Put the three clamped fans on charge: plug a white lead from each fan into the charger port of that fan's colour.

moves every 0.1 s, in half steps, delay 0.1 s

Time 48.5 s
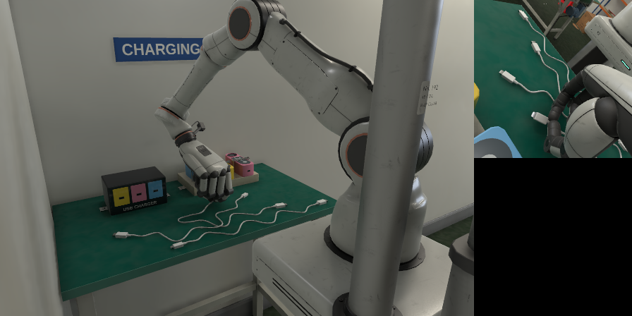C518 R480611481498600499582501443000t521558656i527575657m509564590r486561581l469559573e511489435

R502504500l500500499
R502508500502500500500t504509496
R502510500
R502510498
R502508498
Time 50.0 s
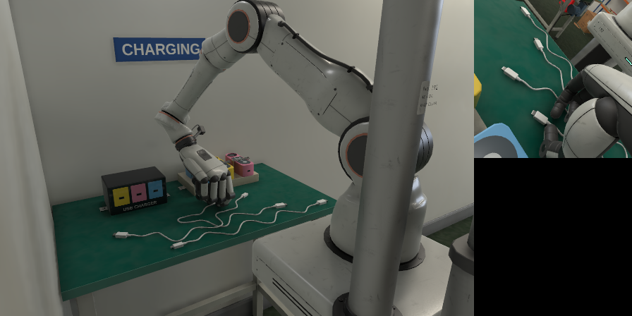C518 R480614481498600500582501443004t525548655i526586657m508562604r486557592l470556583e510490436

hold
hold
Rl501500500
R502492500
R502484500
R502476500
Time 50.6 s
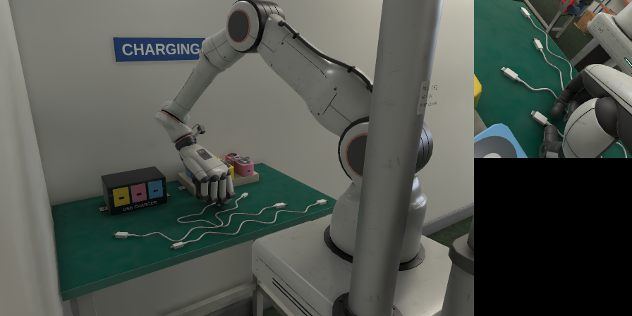C518 R480612481498600500582502443004t524548655i525586657m509561605r486557594l470556585e510489436

R502474498
R502482498
hold
R502498500
R502498500
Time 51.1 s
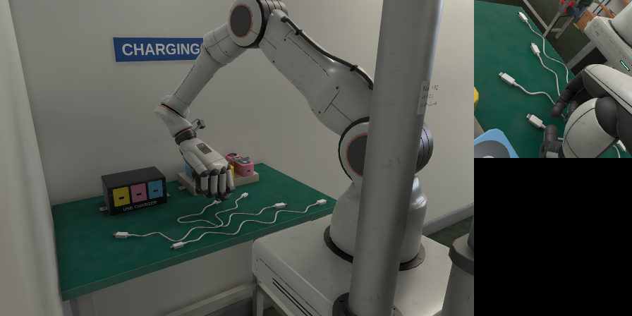C518 R480609481498600500582502443004t524548655i525586657m509561605r486557594l470556585e511488435

hold
R502500502
R503500507
hold
hold
hold
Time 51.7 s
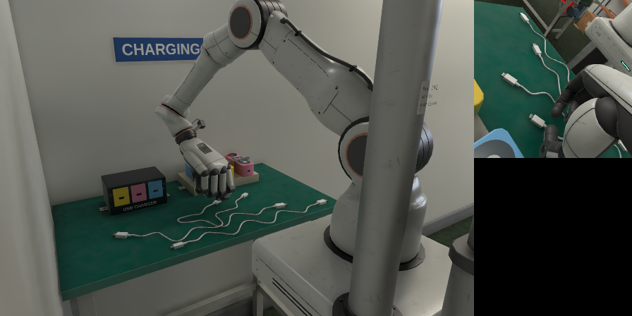C518 R480609482498600500582501443004t524548655i525586657m509561605r486557594l470556585e511488435

R498506500500508500500
R494514501500518500500
R495514503500516500500
R498510502500512502500
R500510500500506502500
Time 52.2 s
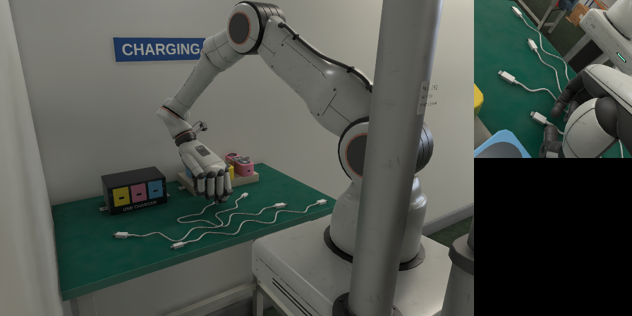C518 R479612483498600499576501435004t524548655i525586657m509561605r486557594l470556585e511491438

R502514498
R502512498
R502508498t500503500i500496500
Rt500505500i500495500
R500504500i500495500
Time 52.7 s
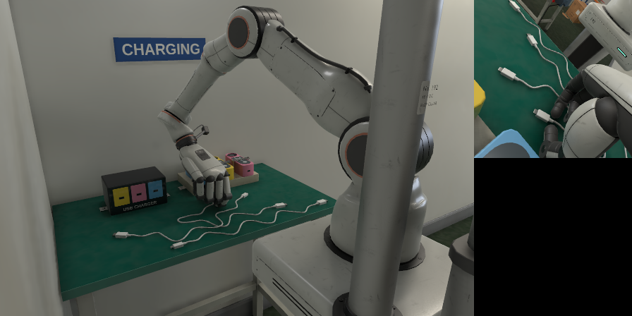C518 R479614483498600499575501434002t524549655i526584656m509561605r486557594l470556585e510493438

R500504500t500504499i500495500
Rt500503500i500496501
Rt500503500i500496501
Rt500503500i500496501
Rt500504500i500496501
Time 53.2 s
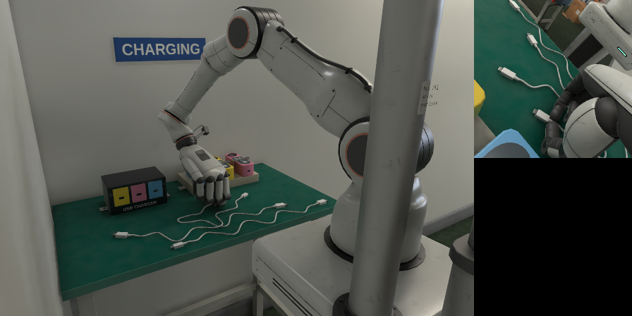C518 R479615483498600499575501434000t524555655i526578656m509561605r486557594l470556585e510493438

Rt500499500i500496501
Rt500503498i500498499m500501500
Rt501504497i501496498m500501498r500500497l500500498
Rm500500496l500500497
Rr500501496l500501497
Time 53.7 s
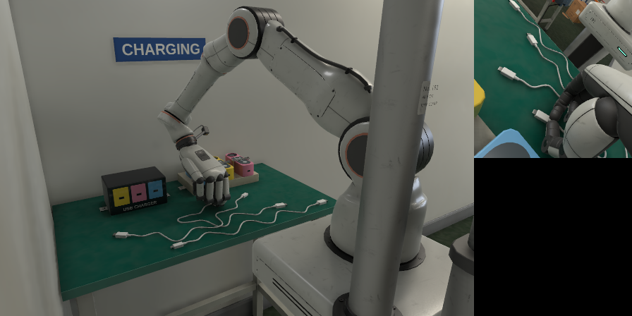C518 R479615483498600499575501434000t525556654i527577656m509562603r486557592l470556583e510493438

Rt500504499m500500497
Rl500500499
R502498500r500500499
R502482500500498500500
R502460500504494501500
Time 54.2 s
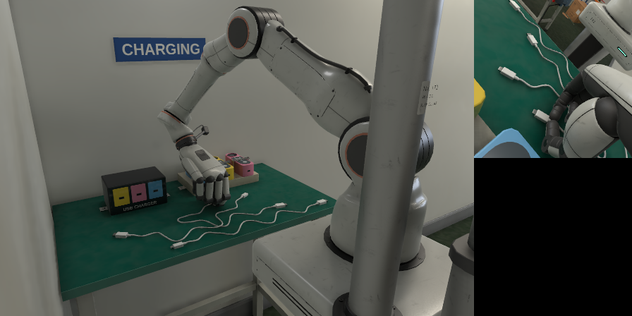C518 R479614483498600499575501434000t525556655i527577656m509562600r486558589l469556581e510492438

R502444500510486502500m500500499l501500499
R504440501514476501500m500500498r500501498l501501498
R506450501516472501500m500500498
R506462503518470501500m500500498
R506470503518470503500m500500499
